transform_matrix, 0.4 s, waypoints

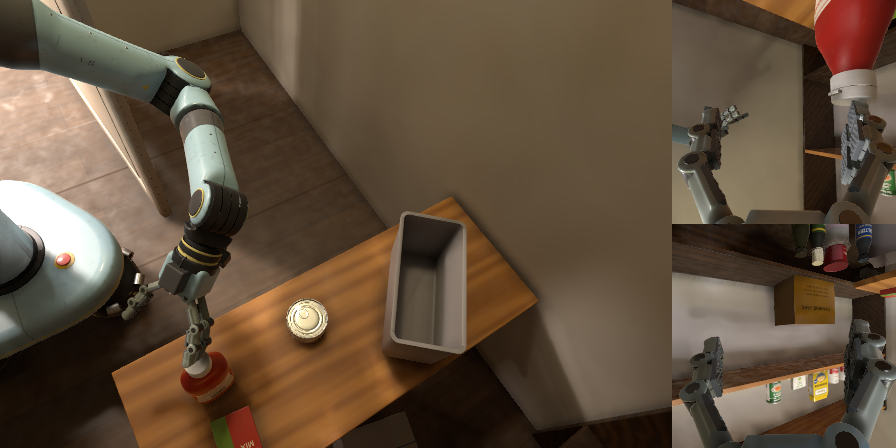R 605 -227 147, 72 48 -50, -56 83 -1, 104. L 520 295 220, 36 -68 -64, 89 45 2, 104. Camera 780 367 928, -37 34 -86, 52 84 11
right matrix: -0.412 -0.561 0.718 0.605 -0.284 0.828 0.483 -0.227 -0.866 -0.005 -0.501 0.147; gripper: 0.104
left matrix: -0.273 0.892 0.361 0.520 0.577 0.452 -0.680 0.295 -0.770 0.022 -0.638 0.220; gripper: 0.104

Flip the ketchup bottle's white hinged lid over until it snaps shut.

right matrix: -0.411 -0.561 0.719 0.605 -0.285 0.828 0.483 -0.227 -0.866 -0.006 -0.499 0.147
left matrix: -0.271 0.912 0.310 0.527 0.585 0.411 -0.699 0.297 -0.764 -0.008 -0.645 0.227
